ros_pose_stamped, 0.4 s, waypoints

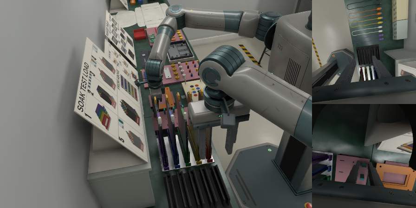R 632 -205 44, 9 -1 -100, -6 -100 0, 30. L 542 325 355, 0 0 -100, 100 -6 0, 60. Camera 720 712 893, -8 -75 -65, -97 20 -11
right_pose: {position: {x: 0.6324, y: -0.2051, z: 0.0445}, orientation: {x: 0.999, y: -0.029, z: 0.043, w: 0.003}}
right_gripper: {position: 0.0295}
left_pose: {position: {x: 0.5423, y: 0.3247, z: 0.3547}, orientation: {x: 0.727, y: 0.687, z: -0.001, w: 0.000}}
left_gripper: {position: 0.0604}

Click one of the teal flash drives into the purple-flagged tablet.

right_pose: {position: {x: 0.6323, y: -0.2051, z: 0.0445}, orientation: {x: 0.999, y: -0.029, z: 0.043, w: 0.002}}
right_gripper: {position: 0.0000}
left_pose: {position: {x: 0.5424, y: 0.3247, z: 0.3547}, orientation: {x: 0.727, y: 0.687, z: -0.001, w: 0.000}}
